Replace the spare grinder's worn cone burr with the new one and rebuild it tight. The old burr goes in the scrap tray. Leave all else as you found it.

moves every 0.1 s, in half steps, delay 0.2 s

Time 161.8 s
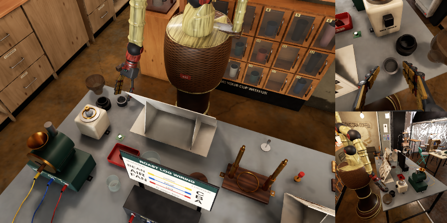C552 R429751481467586461424500564074e483592517

R498508496
R500502498
hold
hold
R502496500500500500476
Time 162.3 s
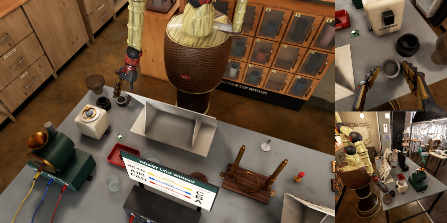C552 R428755479467586460423500564074e480596515

hold
hold
hold
hold
hold
hold
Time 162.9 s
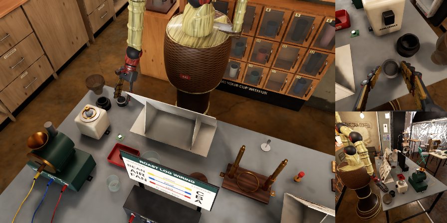C552 R428755479467586460423500564061e480596515

hold
hold
hold
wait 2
R502488502
R502478502
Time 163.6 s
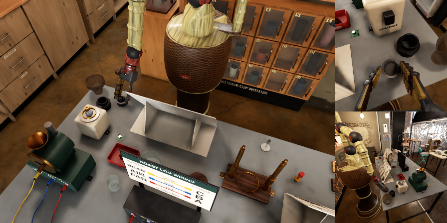C552 R428755479467586460423500564058e480596515

R500458500
R500440500
R500414500
R500398498
R494388490500498500500
